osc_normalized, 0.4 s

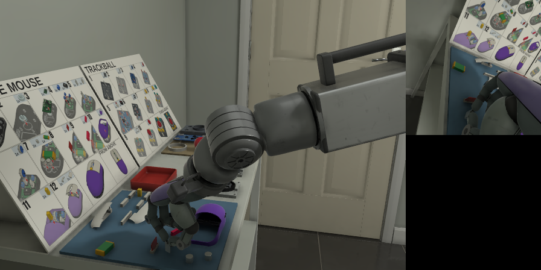R 643 296 28, 0 1 -100, 97 -24 -1, 0, tips 18 38 104, 20 57 103, 6 32 79, -8 29 71, -17 30 62. Base. Camera 338 726 371, 48 -83 -29, -87 -50 1

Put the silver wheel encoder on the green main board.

[0.106, -0.247, 0.240, 0.016, -0.005, 0.160, 0.99, 0.000, 0.000, 0.000, 0.000, 0.000, 0.000, 0.000, -0.010, -0.032, 0.001, -0.002, -0.029, 0.003, 0.001, -0.020, 0.000, 0.000, 0.000]
